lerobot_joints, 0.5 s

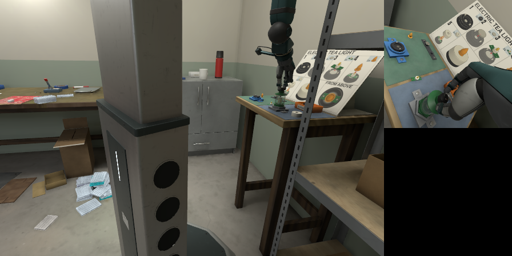R joints 1 76 101 -34 0, 566 2 903, 0 0 -100, 100 -2 0, 13, tips 15 27 124, 16 67 125, 7 44 76. Torso joints 936. Base. Camera -270 -431 1034, 58 73 -36, 79 -61 2
{"j1.pos": 1.4, "j2.pos": 76.2, "j3.pos": 101.2, "j4.pos": -34.5, "j5.pos": -0.1, "grip.pos": 13, "thumb_x.pos": 15.1, "thumb_y.pos": 27.4, "thumb_z.pos": 124.0, "index_x.pos": 15.7, "index_y.pos": 66.8, "index_z.pos": 125.2, "middle_x.pos": 6.8, "middle_y.pos": 43.8, "middle_z.pos": 76.3, "t1.pos": 935.8, "forward.pos": 0.0, "left.pos": 0.0, "turn_left.pos": 0.0}

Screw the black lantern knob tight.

{"j1.pos": 1.4, "j2.pos": 69.5, "j3.pos": 107.1, "j4.pos": -33.7, "j5.pos": -0.1, "grip.pos": 34, "thumb_x.pos": 15.2, "thumb_y.pos": 14.3, "thumb_z.pos": 124.0, "index_x.pos": 14.7, "index_y.pos": 78.8, "index_z.pos": 125.2, "middle_x.pos": 5.8, "middle_y.pos": 44.0, "middle_z.pos": 74.0, "t1.pos": 935.8, "forward.pos": 0.0, "left.pos": 0.0, "turn_left.pos": 0.0}
